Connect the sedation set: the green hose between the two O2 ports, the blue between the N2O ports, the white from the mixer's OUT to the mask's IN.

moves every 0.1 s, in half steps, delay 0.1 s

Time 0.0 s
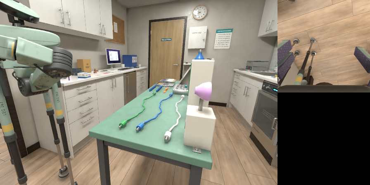C515 R357542321500600500437500422120e422505378

hold
B503502502
B510508508
B520516516
B530524523
B538530529
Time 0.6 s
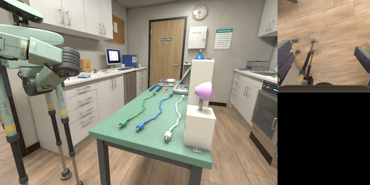C515 R368542322500600500439500420120e429505381

B544536535
B548539538
B550541540
B549541539
B547540538
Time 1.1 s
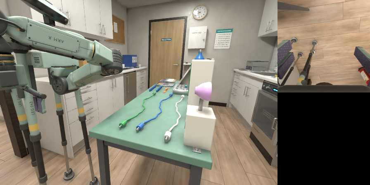C515 R419542332500600500451500413120e469505397

B542535533
B536529529
B529523523
B520516516
B509507507
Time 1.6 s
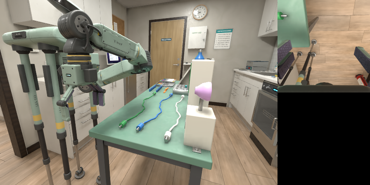C515 R460542347499600500461500408120e506506420

hold
hold
hold
hold
hold
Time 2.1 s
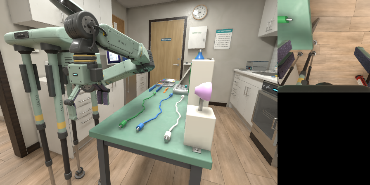C515 R460542347500600500461500408120e507505420

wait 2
R499502502
R497504503500498504500
R492504503502494510500e501496507
R490506504504492512500e500492511
R484510506505488515500e501492513
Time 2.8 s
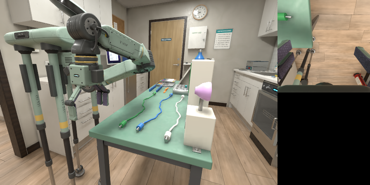C515 R459542347495600501464499407120e507506421

R482510507505486519500e503494519
R479510509505482524500e504492521
R477508508506478526500e504492526
R473506508508474532500e504490528
R470502505509468534500e504490532
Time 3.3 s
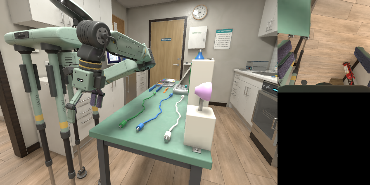C515 R454545349475597504480499402120e508503426

R470496500510464539500e504490532
R467490495511460541500e502488536
R470480489512456544500e502490536
R468470482514452549500e502492538
R470460472514446554500e502492538
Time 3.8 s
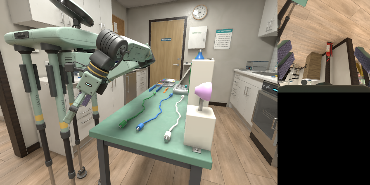C515 R445542348441581498516508402120e508500435

R473450465516444555500e501492535
R477438458519444558500e501494533
R481430453520444561500e501496529
R487424449524446562500e502498527
R493416445527446565500e501500524
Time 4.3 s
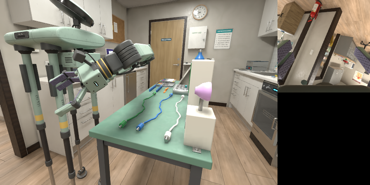C515 R439527337416545471549543424120e508497443

R500416444528448568500e501502522
R510420446533448572500e502504520
R519426445538450575500e504506517
R529438447543452574500e505508515
R536456450547456574500e505510513
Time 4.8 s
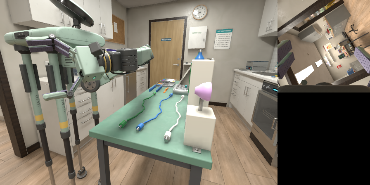C515 R442505321424504435528592473120e508496449

R541474454551458576500e506512511
R540494461553460576500e507514509
R537512468556462573500e508516508
R534532475561464571500e508518506
R532550485565466568500
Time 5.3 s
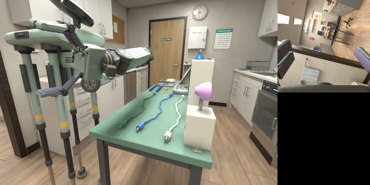C515 R452505311452501412463590522120e509498451

R531568498567466563500e510524506
R537576509568464550500e512528507
R546578519563468535500e510522508
R560572527558470522500e504512510
R568564535551474508500e504512512
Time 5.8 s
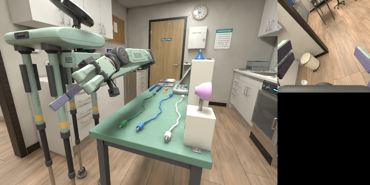C515 R462522313471534411423547543120e511503453

R579556544548476500500e503510514
R583548550545480497500e503510514
R583538556544484494500e503508514
R580534562542486494500e501506513
R574528566539488495500e501506513
